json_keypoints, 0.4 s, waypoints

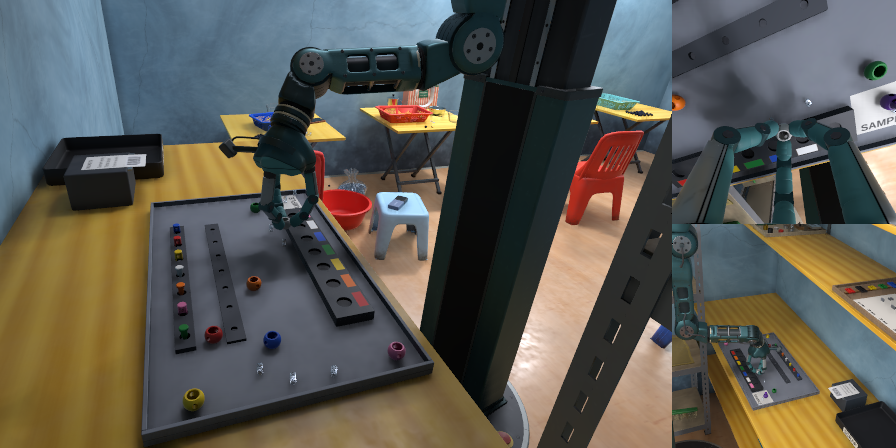R 370 -69 52, 0 1 -100, -89 -46 0, 15, tips 0 -16 152, 13 8 152, -13 8 152. Base. Camera 671 536 394, -50 -74 -46, -84 54 5
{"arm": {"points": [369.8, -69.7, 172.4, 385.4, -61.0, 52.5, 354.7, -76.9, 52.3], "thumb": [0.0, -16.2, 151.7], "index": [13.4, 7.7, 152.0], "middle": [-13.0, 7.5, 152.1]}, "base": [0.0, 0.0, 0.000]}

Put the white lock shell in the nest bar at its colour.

{"arm": {"points": [337.0, -80.5, 172.1, 346.6, -76.9, 52.1, 327.4, -83.2, 52.1], "thumb": [0.0, -1.1, 144.2], "index": [-6.0, -3.9, 139.7], "middle": [6.1, -4.0, 139.8]}, "base": [-0.1, 0.0, 0.000]}
